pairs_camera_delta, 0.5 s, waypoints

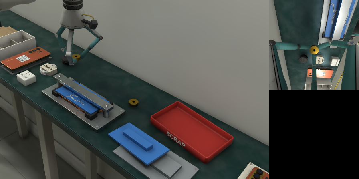R -196 -84 1062, -6 81 58, -91 20 -37, 24, tips 0 -18 167, 16 9 167, -17 9 167. Base. Camera 623, 6 -81 -58

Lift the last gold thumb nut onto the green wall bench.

position x=+13 y=+15 z=+40 rotation rx=-2.8 ry=+46.5 rz=+33.3 grip=-14 thumb thumb_x=+0 thumb_y=+6 thumb_z=-3 index index_x=-8 index_y=-5 index_z=-5 middle middle_x=+8 middle_y=-5 middle_z=-4 | base forward=+0 left=+0 turn_left=+0.0
